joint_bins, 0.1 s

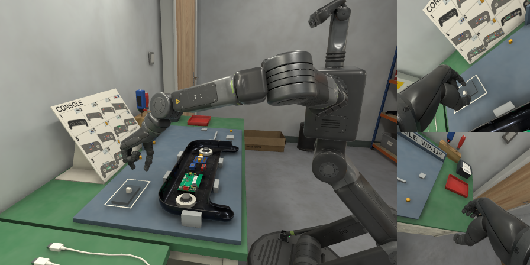R joints 85 79 -68 128 -111 78 -129, 419 -311 169, 0 0 -100, 100 -1 0, 60, tips 15 9 125, 21 84 126, 4 84 125, -12 84 122, -28 87 109. L joints -34 109 19 84 93 -38 23, 504 560 101, 0 -1 -100, -97 -25 0, 15, tips 15 -25 124, 15 -68 125, 6 -43 74, -10 -40 66, -21 -39 59. Torso joints 273. Base. Camera 52 1052 428, 43 -85 -32, -89 -45 1

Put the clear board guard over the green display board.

128 128 128 128 128 128 128 160 128 128 128 128 128 128 128 128 128 128 128 128 128 128 128 118 130 131 120 136 133 122 40 128 128 128 128 128 128 128 128 126 128 128 128 128 128 128 128 128 128 128
